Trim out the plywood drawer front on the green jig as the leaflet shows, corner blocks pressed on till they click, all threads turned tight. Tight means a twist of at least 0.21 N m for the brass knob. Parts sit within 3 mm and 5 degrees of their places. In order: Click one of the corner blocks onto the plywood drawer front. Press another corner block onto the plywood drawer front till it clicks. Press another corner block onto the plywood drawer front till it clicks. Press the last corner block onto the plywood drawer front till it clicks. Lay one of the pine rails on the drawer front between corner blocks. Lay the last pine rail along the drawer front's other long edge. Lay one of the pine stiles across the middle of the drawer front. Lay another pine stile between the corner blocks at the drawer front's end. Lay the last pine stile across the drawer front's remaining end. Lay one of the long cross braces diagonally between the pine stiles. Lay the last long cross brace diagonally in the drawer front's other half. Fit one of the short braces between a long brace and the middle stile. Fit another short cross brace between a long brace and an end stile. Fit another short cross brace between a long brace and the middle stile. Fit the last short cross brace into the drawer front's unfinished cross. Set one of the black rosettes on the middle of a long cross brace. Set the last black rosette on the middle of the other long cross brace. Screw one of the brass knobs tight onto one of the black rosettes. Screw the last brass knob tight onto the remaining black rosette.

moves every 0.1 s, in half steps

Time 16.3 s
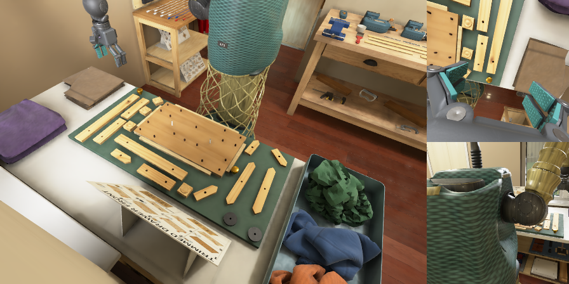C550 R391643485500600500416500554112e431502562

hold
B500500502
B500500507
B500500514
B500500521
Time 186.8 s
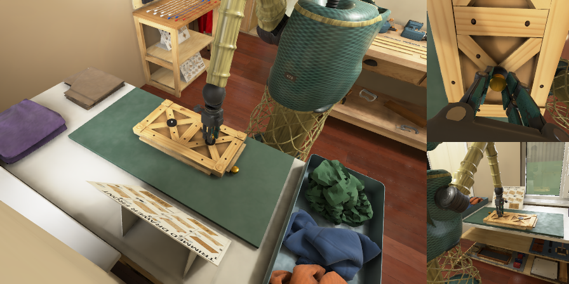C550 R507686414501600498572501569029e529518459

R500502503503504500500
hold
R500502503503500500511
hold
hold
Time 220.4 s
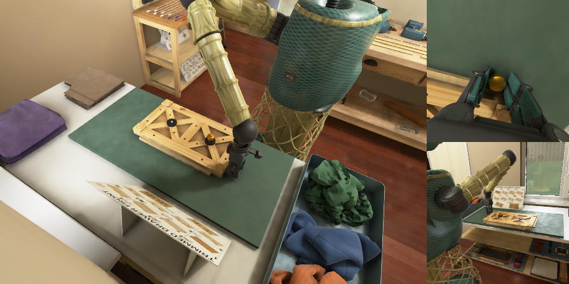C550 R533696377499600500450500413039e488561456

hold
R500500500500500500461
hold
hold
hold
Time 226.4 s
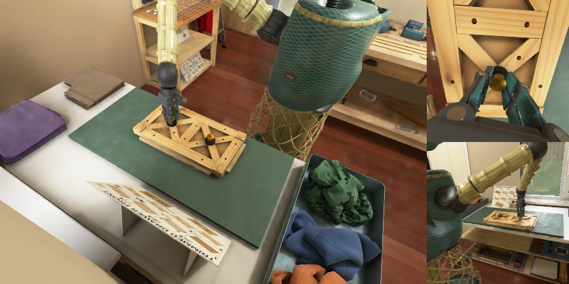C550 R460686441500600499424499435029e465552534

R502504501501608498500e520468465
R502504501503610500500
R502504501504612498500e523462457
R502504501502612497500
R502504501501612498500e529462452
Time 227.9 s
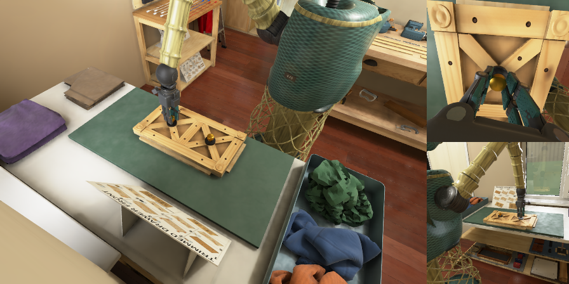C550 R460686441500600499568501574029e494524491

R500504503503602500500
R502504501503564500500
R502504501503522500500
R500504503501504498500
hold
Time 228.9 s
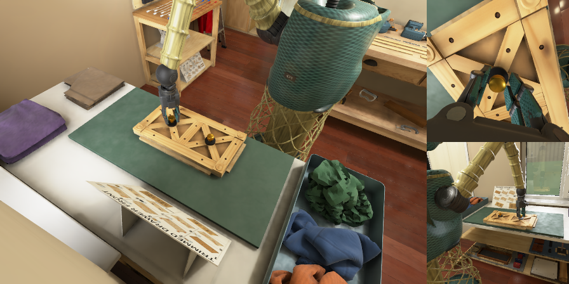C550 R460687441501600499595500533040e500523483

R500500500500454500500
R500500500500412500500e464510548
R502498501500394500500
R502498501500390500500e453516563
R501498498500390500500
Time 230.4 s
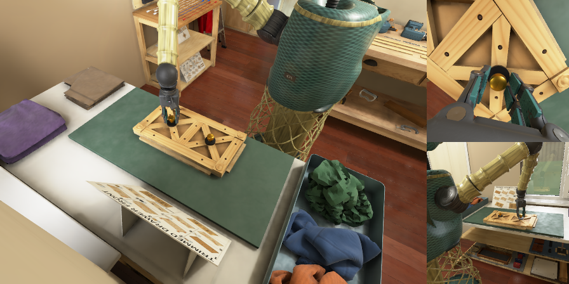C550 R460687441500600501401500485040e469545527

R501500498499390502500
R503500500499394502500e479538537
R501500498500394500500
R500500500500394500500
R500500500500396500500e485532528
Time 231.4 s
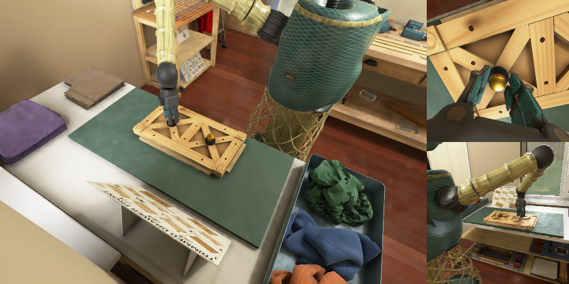C550 R460687441500600500554500416040e460564542

R499500502498402499500e491530520
R501500498498400499500e491530520
R504500498499400502500e483560532
R503500500499410502500e484558533
R499500502500448500500
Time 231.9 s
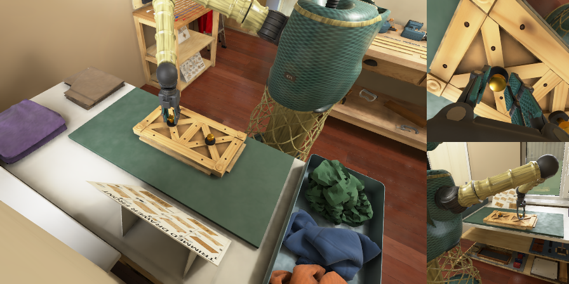C550 R460687441500600499599499487040e456575549

R500498500500482500500
hold
hold
hold
hold
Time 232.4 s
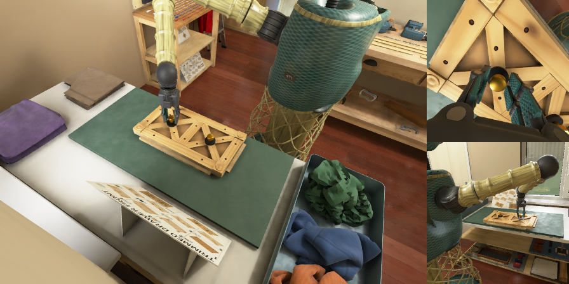C550 R460687441500600499600499490040e456576549

R501500498
R500502500
hold
R500500500
hold
R503498500500500500460
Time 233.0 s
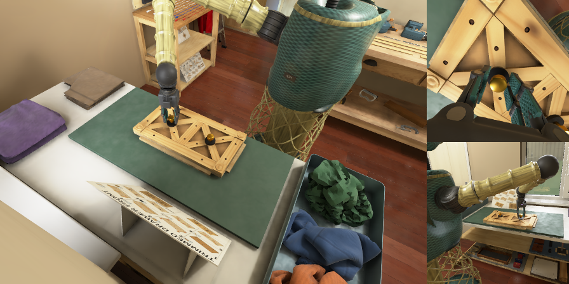C550 R460687441500600499600499490040e456576549

hold
R500500500
hold
hold
R500500500500526500500e500502500
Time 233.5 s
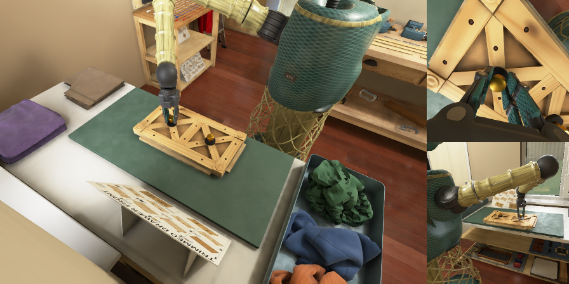C550 R460687441501600499600499490029e456576549

R500500500500568500500
R501500498500594500500e517436465
R500502500501602498500e533390435
R498500499503606500500
R498500499504606501500
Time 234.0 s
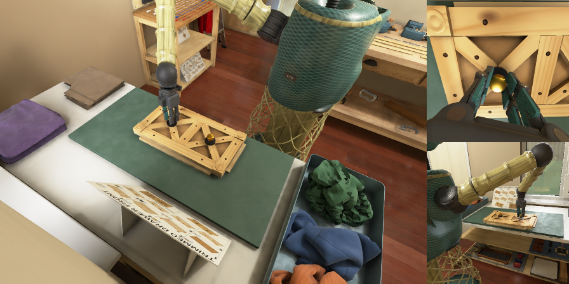C550 R460687441501600499560499420029e461561541

R499500502502604501500
R499500502502604501500
R499500502502606501500e517464468
R499500502503604500500
R499500502503606500500e519464462
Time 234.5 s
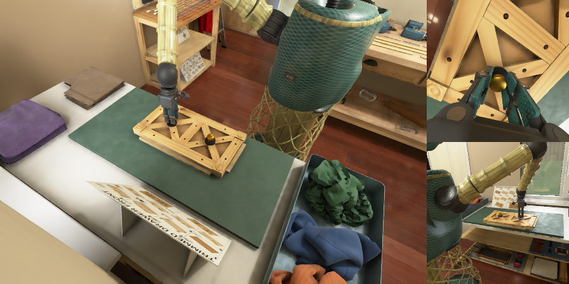C550 R460687441500600499466499406029e466551533

R499502502503606500500
R499502502503608500500e526460452
R499502502503610500500
R499502502504612498500e532458447
R499502502504612498500
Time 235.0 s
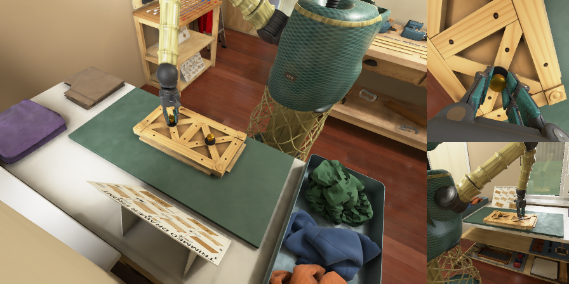C550 R460687441500600498404499470029e473539521

R500502503504610498500e537462440
R500502503503610500500
R500502503503610500500e542464434
R500502503503610500500
R500502503503610500500
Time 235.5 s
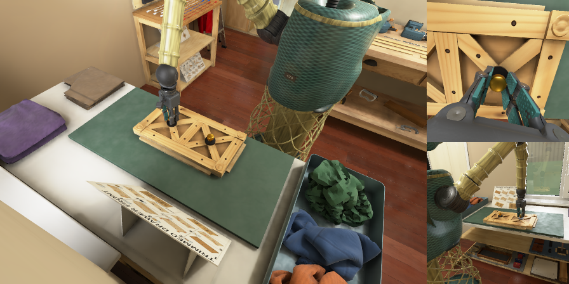C550 R460687441500600499434501575029e484529504

R500502503503610500500
R500504503501610498500e544482438
R500504503503610500500
R500504503503610500500e545488436
R500504503503610500500
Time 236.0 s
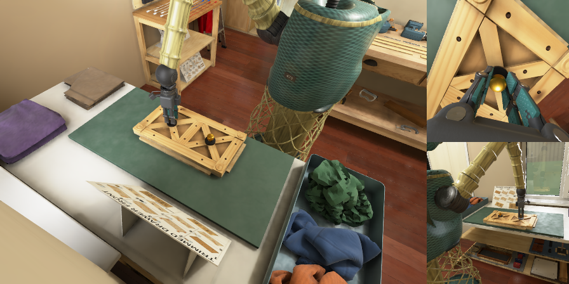C550 R460687441501600499532501595029e496524488

R500504503503610500500
R500504503503608500500
R500504503503604500500e543500439
R500504503503564500500
R499504502504522498500
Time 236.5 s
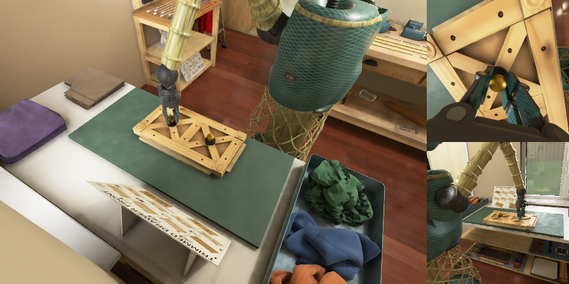C550 R460687441500600498593501536029e506522475

hold
hold
R500504503502498501512
hold
R499504502501498498500
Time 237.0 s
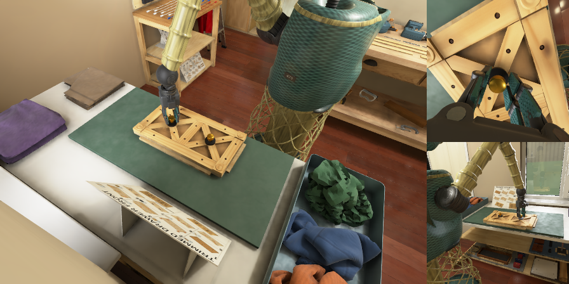C550 R460687441500600499595500532041e507523473

R501500498
R501498498500492500500
R503498500500452500500
R503500500500412500500
R500500500500394500500e458504556
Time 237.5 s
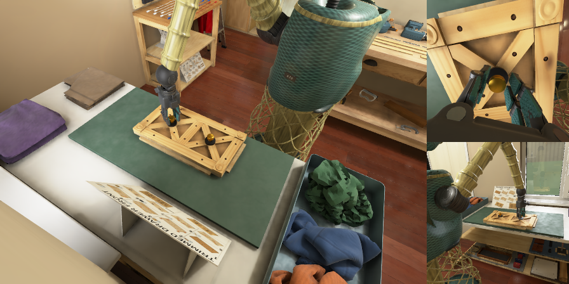C550 R460687441501600500584499554041e503523478

R500500500500390500500
R500498500500390500500
R501498498500390500500
R501500498500390500500e452516564
R502500501500392500500
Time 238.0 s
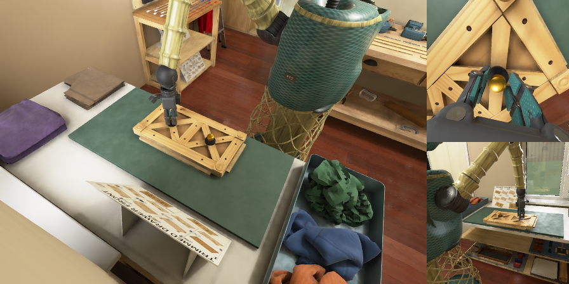C550 R460687441501600501484499599041e491526494

R500500500498392499500
R500500500498392499500
R500500500499390502500e453532567
R502500501499390502500
R502498501500390500500
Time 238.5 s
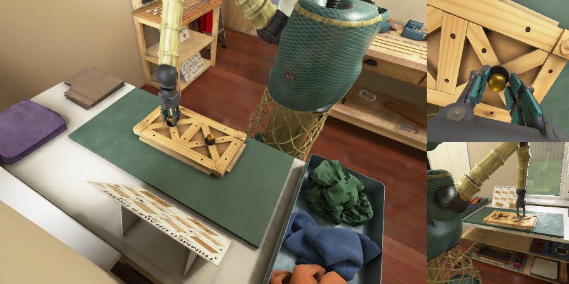C550 R460687441500600500407500536041e478534512

R501500498500392500500e460542560
R500500497500392500500
R500500500500392500500e466544552
R502498501500390500500
R503500500500390500500e472540546
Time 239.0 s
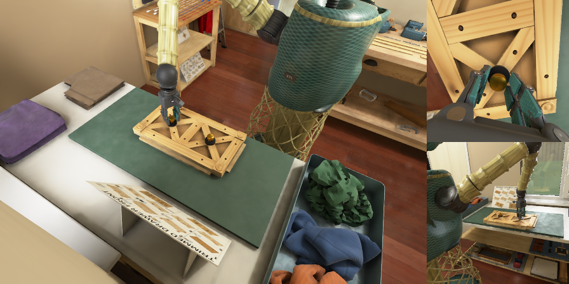C550 R460687442500600501422500438041e469545527

R501500498499392502500
R501500498497394500500e479538537
R501498498500396500500
R500500500500396500500e482536529
R500500500500396500500
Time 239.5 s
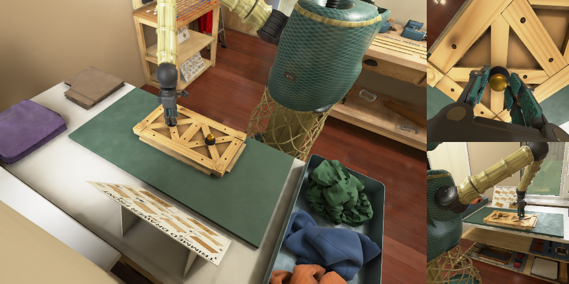C550 R460687441500600500511500401041e463555536

R500500500500396500500e486532527
R501498498500396500500
R503500500500398500500e483544527
R501500498499400502500e476566544
R502502501498400499500e471596555
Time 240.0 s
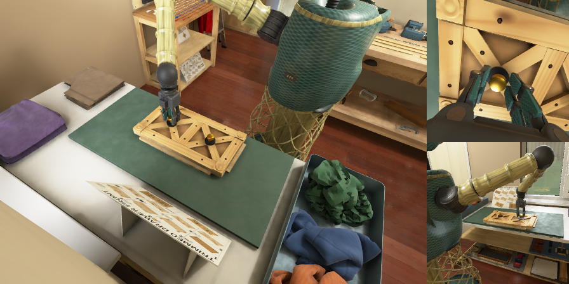C550 R460687441500600500588500453041e459567544

R500500500498416499500e478582545
R500500500500454500500
hold
hold
hold
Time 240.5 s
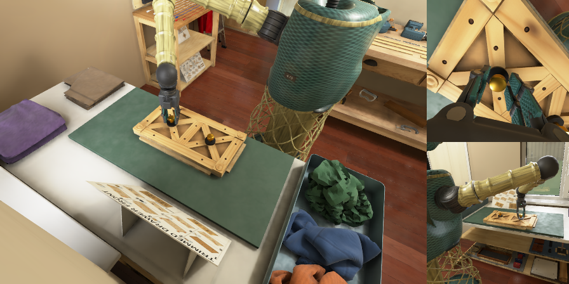C550 R460687441500600500600499491041e456577549

R499500502500500500460
hold
hold
hold
R500498497500516500500
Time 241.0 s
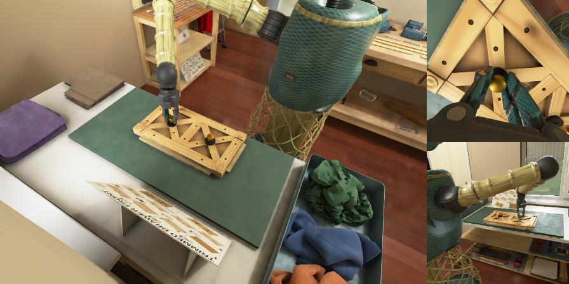C550 R460687442501600500600499491029e456577549

R500498497500556500500e500498500
R500498497500588500500
R500500497500602500500e517436468
R498500499500604500500e534388438
R498500499502606501500
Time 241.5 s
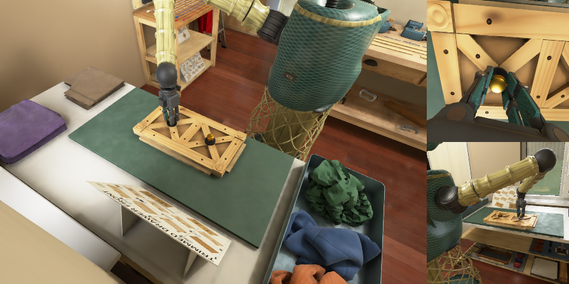C550 R460687441501600499566498425029e459565543

R498500499502608501500
R497500500502606501500
R497500500502606501500
R497500500502606501500e516466470
R497500500503608500500
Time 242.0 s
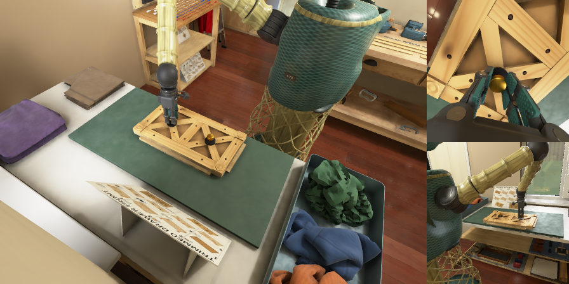C550 R461687441500600499473499404029e464554535

R498500503503608500500e520464465
R498500503503610500500
R498500503503610500500e526460457
R498500503504612498500
R498500503504612498500e531460446
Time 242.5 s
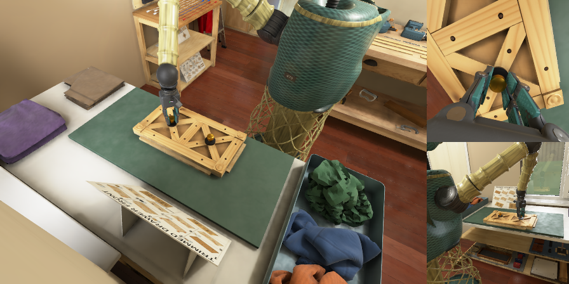C550 R460687441500600499404500474029e470543525

R500500503504612498500
R500500503503612500500e536460442
R499500504503612500500
R499502504503612500500
R500502503503610500500e544466433
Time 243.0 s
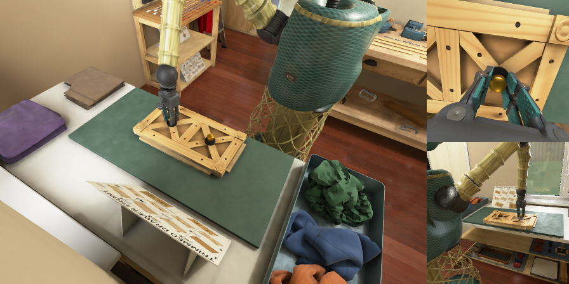C550 R460687441500600499422501563029e481532509

R500502503503612500500
R502502504503612500500
R502502504503610500500
R502502504503612500500e547482433
R500502503503612500500
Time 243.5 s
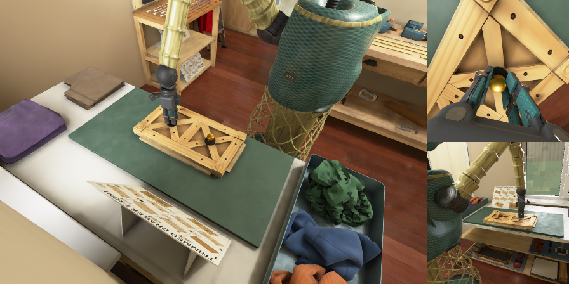C550 R460687441501600499526501597029e493525492

R500502503503612500500
R500502503503610500500e546492435
R502502501504608498500
R500502503504578498500
R502502501503532500500
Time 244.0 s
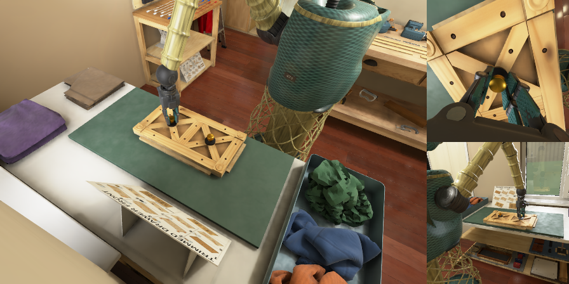C550 R460687441500600498594500535029e504523478

R499502502503506500500
hold
R499502502501500498511
hold
hold
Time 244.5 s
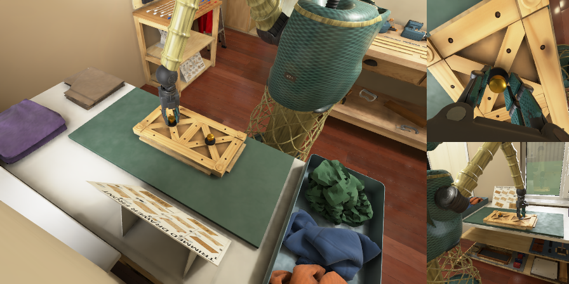C550 R460687441501600499595500532039e504523477

hold
R503498500500498500500
R503500500500466500500
R500500500500422500500e468502541
R500500500500396500500
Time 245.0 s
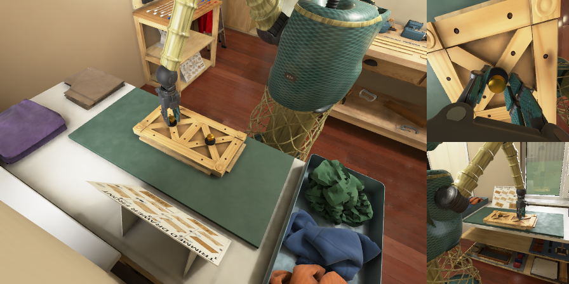C550 R460688441501600500582499558040e501523481

R500500500500392500500e456508559
R501498498500390500500
R501498498499390502500
R502500501499392502500e455518564
R502500501500392500500
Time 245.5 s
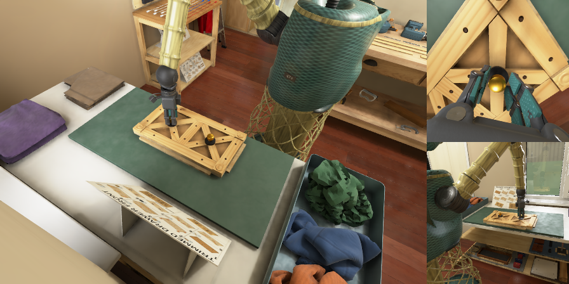C550 R460688441500600500491500600040e489527497

R500500500500392500500
R498500499500390500500
R501498498500392500500e453538567
R501498498500392500500
R500500500500390500500
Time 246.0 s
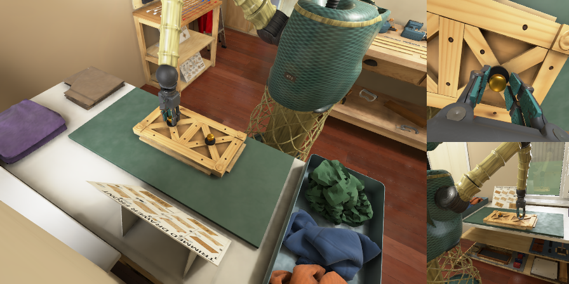C550 R460687441500600501409500543040e477536514

R500500500500390500500e461544558
R501500498500390500500
R503500500498390499500
R503500500498390499500e471544548
R501498498499392502500
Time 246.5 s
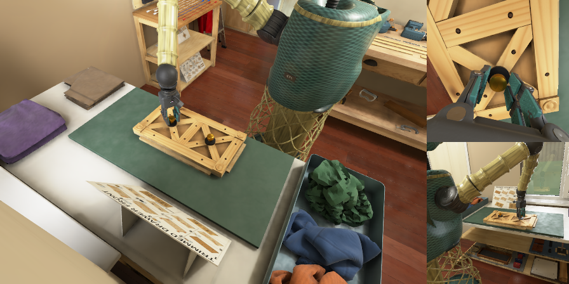C550 R460688441500600500418500443040e468547529

R500500500499394502500e477538535
R501500498500394500500
R500500500500394500500e482536529
R500500500500396500500
R503498500500396500500e487532525
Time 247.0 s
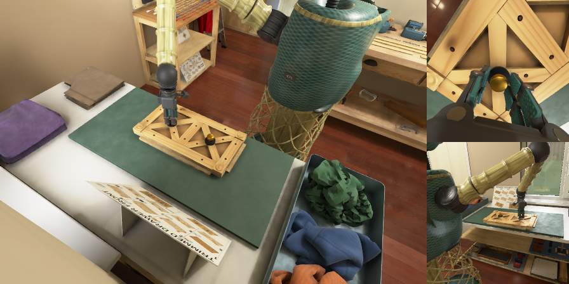C550 R460688441500600500505500400040e463557537

R503498500499396502500
R502500501500396500500e488530521
R501500498500398500500e483540527
R501502498500400500500e478564538
R500500500500400500500e477574543
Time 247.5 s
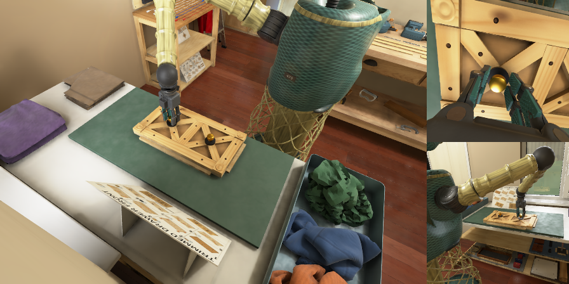C550 R460688441500600500580500440040e458568544

R500500500498408499500e484564537
R500500500498442499500
R501500498500480500500e496516509
hold
hold
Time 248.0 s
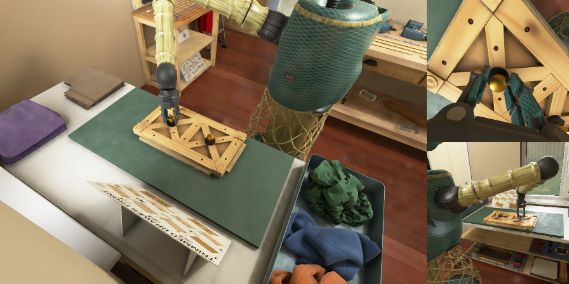C550 R460688441501600500599499490040e456577549

R500498500499500502460
hold
R503498500500500500500
hold
R500500500500508500500
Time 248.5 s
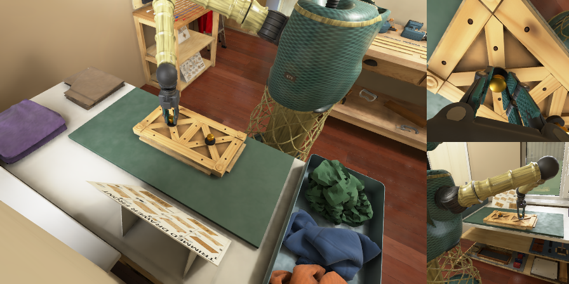C550 R460688441501600499599499490029e456577549

R500500500500542500500
R501500498500580500500e509462480
R501500498501598498500e525412451
R500500500501604498500e535392437
R500500500502604501500
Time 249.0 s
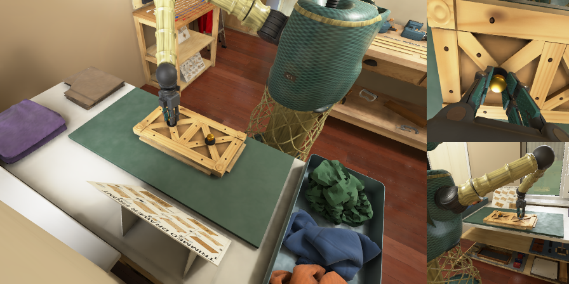C550 R460688441501600499569498428029e460562541

R499500502502604501500e519458467
R499500502503604500500
R499500502503606500500e514468470
R499500502503606500500
R499500502503604500500e518466464
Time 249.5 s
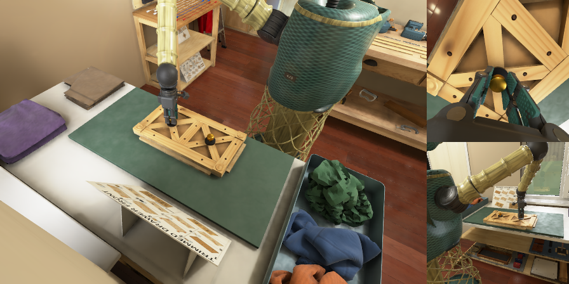C550 R460688441500600498477499403029e465552533

R499500502503606500500
R499500502503608500500e524462458
R499500502503610500500
R499502502504610498500e530460447
R500502503504610498500
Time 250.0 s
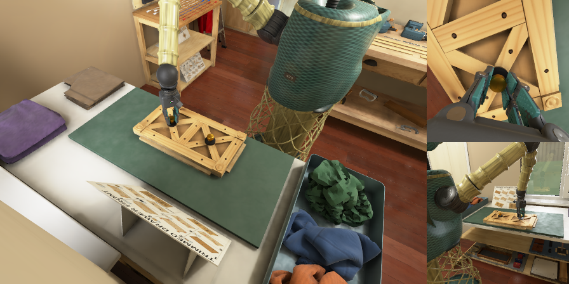C550 R460688441500600499405499469029e472541522

R500502503504610498500e536460442
R500502503504610498500
R500502503503610500500e539464437
R500502503503610500500
R500502503503610500500
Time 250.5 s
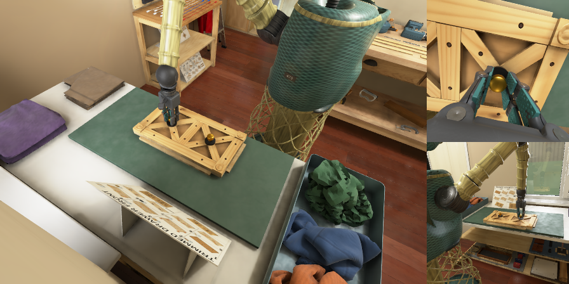C550 R460688441500600499426501567029e482531506

R500502503503610500500
R500502503503610500500e546478435
R500502503503608500500
R500502503503610500500
R500502503503610500500
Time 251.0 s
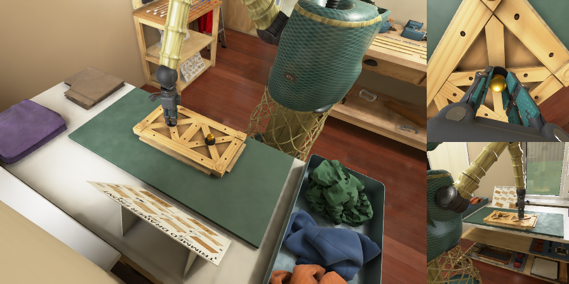C550 R460687441501600499520501598029e494525489

R500502503503610500500
R500504503504608498500e541496438
R500504503504608498500
R500504503504590498500
R500504503503546500500
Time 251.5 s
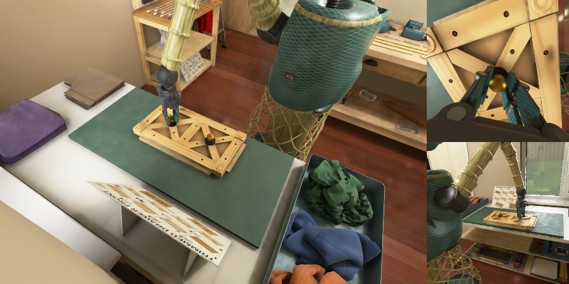C550 R460687441500600498593500538029e505523475

R500504503503512500500
hold
hold
R500504503503500500512
hold
